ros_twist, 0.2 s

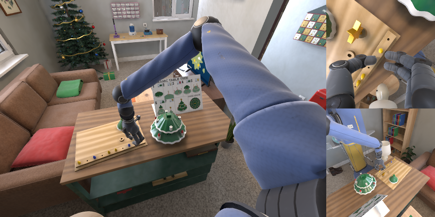R 695 -64 68, -1 0 -100, -85 -52 1, 18, tips 0 -21 158, 15 19 160, -15 20 160. Camera 136 -37 786, 70 -29 -65, -38 -92 0

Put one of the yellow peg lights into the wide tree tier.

twist: {linear: {x: 0.006, y: -0.007, z: -0.023}, angular: {x: 0.00, y: 0.00, z: 0.00}}
gripper: {position: 0.018}
thumb: {thumb_x: 0.000, thumb_y: 0.000, thumb_z: 0.000}
index: {index_x: 0.000, index_y: 0.000, index_z: 0.000}
middle: {middle_x: 0.000, middle_y: 0.000, middle_z: 0.000}
